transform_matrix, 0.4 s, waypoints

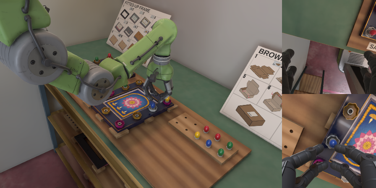R 525 -162 88, 0 0 -100, -43 90 0, 18, tips 19 -16 145, 18 18 144, -18 10 143, -18 -10 143. L 336 459 168, 0 0 -100, 17 -99 0, 126, tips 18 74 147, 18 -74 147, -18 -74 147, -18 74 147. Base. Camera -29 -627 584, 59 59 -56, 73 -68 5
right matrix: -0.904 -0.427 0.001 0.525 -0.427 0.904 0.000 -0.162 -0.001 -0.001 -1.000 0.088; gripper: 0.018; thumb: 0.019 -0.016 0.145; index: 0.018 0.018 0.144; middle: -0.018 0.010 0.143; ring: -0.018 -0.010 0.143
left matrix: 0.986 0.169 0.001 0.336 0.169 -0.986 -0.002 0.459 0.001 0.002 -1.000 0.168; gripper: 0.126; thumb: 0.018 0.074 0.147; index: 0.018 -0.074 0.147; middle: -0.018 -0.074 0.147; ring: -0.018 0.074 0.147
base: 0.000 0.000 0.000

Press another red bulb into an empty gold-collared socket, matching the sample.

right matrix: -0.904 -0.426 -0.001 0.570 -0.426 0.904 0.000 -0.307 0.001 0.001 -1.000 0.096; gripper: 0.023; thumb: 0.018 -0.019 0.147; index: 0.018 0.020 0.146; middle: -0.018 0.020 0.147; ring: -0.018 -0.020 0.147
left matrix: 0.986 0.169 0.001 0.336 0.169 -0.986 -0.002 0.458 0.001 0.002 -1.000 0.168
